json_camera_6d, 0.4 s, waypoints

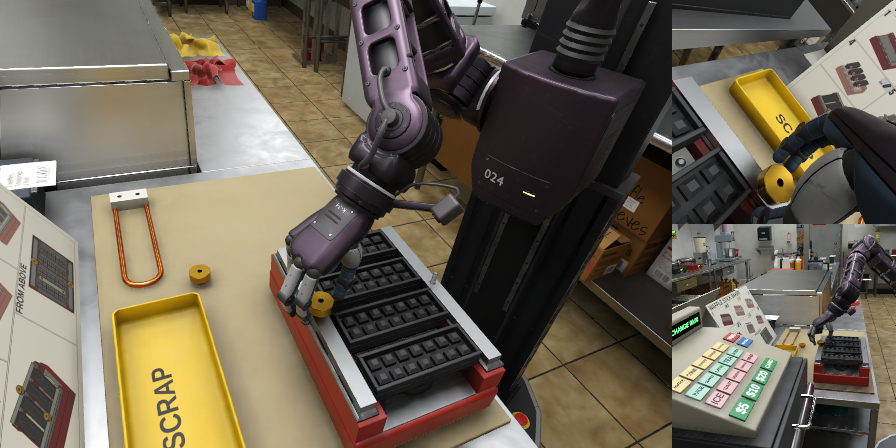R -16 85 501, -11 79 60, -76 32 -57, 38, tips 13 14 104, 20 65 106, 6 65 105, -8 34 55, -18 33 50. Base. Camera 484, 11 -79 -60
{"arm": {"position": [-0.016, 0.085, 0.501], "rotation": [0.642, 0.519, -0.564, -0.759, 0.324, -0.565], "gripper": 0.038, "thumb": [0.013, 0.014, 0.104], "index": [0.020, 0.065, 0.106], "middle": [0.006, 0.065, 0.105], "ring": [-0.008, 0.034, 0.055], "little": [-0.018, 0.033, 0.050]}, "base": [0.000, 0.000, 0.000]}

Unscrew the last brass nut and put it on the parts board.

{"arm": {"position": [-0.016, 0.086, 0.500], "rotation": [-0.161, 0.580, -0.799, -0.981, -0.180, 0.067], "gripper": 0.027, "thumb": [0.013, 0.019, 0.104], "index": [0.020, 0.059, 0.105], "middle": [0.006, 0.058, 0.105], "ring": [-0.008, 0.034, 0.055], "little": [-0.017, 0.032, 0.050]}, "base": [0.000, 0.000, 0.000]}
